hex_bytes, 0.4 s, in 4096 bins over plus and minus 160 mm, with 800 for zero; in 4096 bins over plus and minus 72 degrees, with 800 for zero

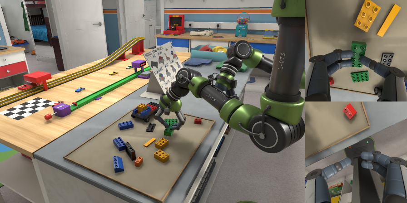R 277 415 828, 0 100 0, 77 0 64, 21, tips 0 -19 129, 12 18 131, -12 18 131. L 61 491 806, 1 100 0, -94 1 33, 15, tips 0 17 130, 12 -15 131, -12 -15 131. Base. Camera 533, -1 41 91, 100 3 0

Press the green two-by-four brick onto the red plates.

7FC7FC7FF800800800D5880080080080080080080080080052BA965FB7FD7FD52AFFF800800800800800800800800800800800800
